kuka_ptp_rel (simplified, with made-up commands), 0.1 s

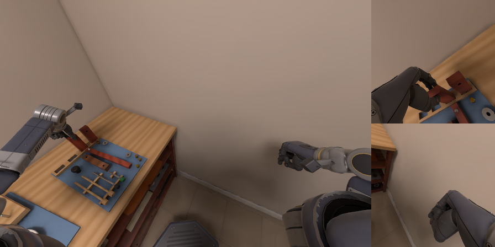R joints 107 42 -53 129 65 -105 -7, 303 -389 197, -1 0 -100, 100 1 -1, 0, tips 21 44 80, 17 48 124, 6 44 75, -10 40 66, -22 38 59. L joints 63 73 -77 67 36 -77 64, 559 545 129, 0 0 -100, -48 -88 0, 15, tips 15 -31 124, 23 -61 126, 6 -61 125, -10 -41 62, -21 -39 55. Torso joints 625. Base. Camera 113 -6 638, 70 -6 -72, -9 -100 0

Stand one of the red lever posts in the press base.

L: GRIP(0.0)
L: SET_ring({ring_x 0.1, ring_y 0.1, ring_z -1.7})
L: SET_little({little_x 0.2, little_y 0.2, little_z -1.4})
